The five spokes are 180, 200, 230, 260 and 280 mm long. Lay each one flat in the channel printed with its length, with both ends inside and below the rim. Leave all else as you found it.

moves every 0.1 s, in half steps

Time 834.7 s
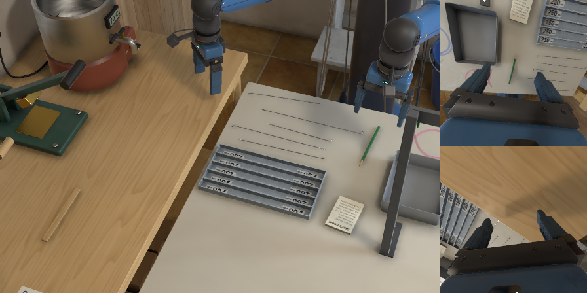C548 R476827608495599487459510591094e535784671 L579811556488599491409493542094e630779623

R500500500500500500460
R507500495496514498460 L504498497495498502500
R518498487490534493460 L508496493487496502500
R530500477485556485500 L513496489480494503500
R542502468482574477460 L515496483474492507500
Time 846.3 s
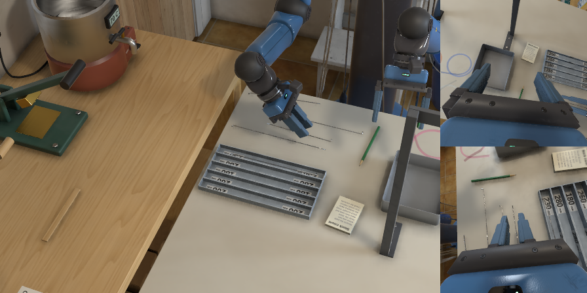C548 R539842574559576475461500408022e536812661 L588808546483578440404500527094e635812632

R500502500
hold
hold
hold
R501522503
R502544505
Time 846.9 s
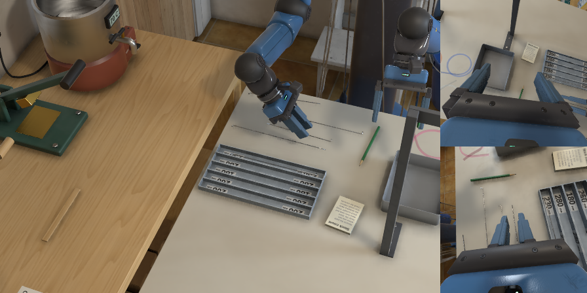C548 R539844575560576475461500408022e536812662 L588808546483578440404500527094e635812632

R502548505
R499538502500502500500
R500526500
R500516500
hold
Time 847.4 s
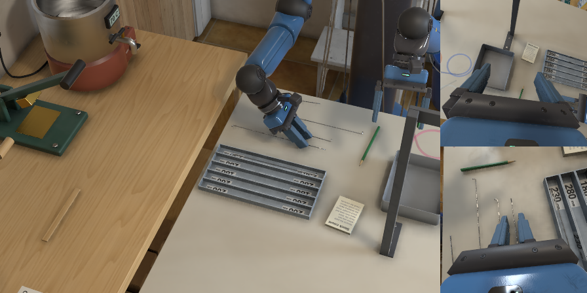C548 R540853575560576475461500408022e537813663 L588808546483578440404500527094e635812632

R500504500500500500478
hold
hold
hold
hold
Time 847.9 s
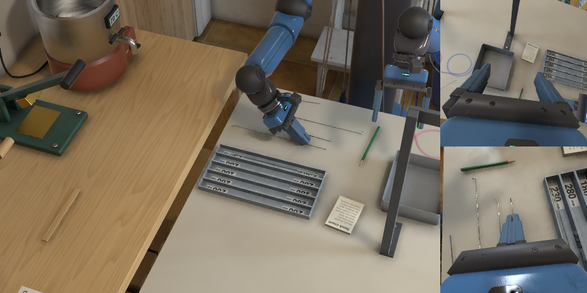C548 R540853575560576474461500408001e537813663 L588808546483578439404500527094e635812632

hold
hold
hold
R501484498
R500462496
R495448484
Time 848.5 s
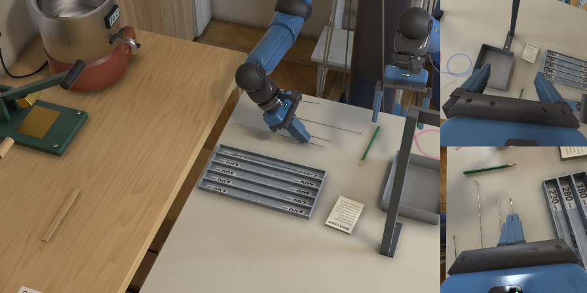C548 R540850575560576475461500408000e537812663 L588809546483578440404500527094e635812632

R491448470
R484460449500498500500
R477474427
R470486410
R468496402
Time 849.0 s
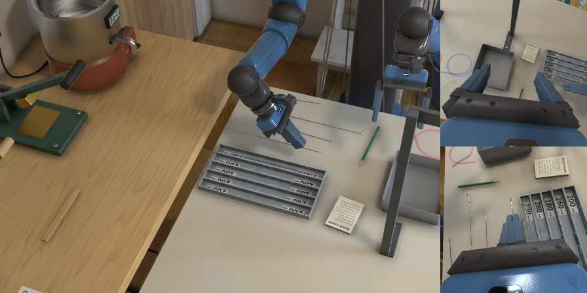C548 R534840559560576475462500408000e530806646 L588808546483578439404500527094e635812632

R469502400500498500500
R469506403
R471510417
R478514434499500502500
R486514457
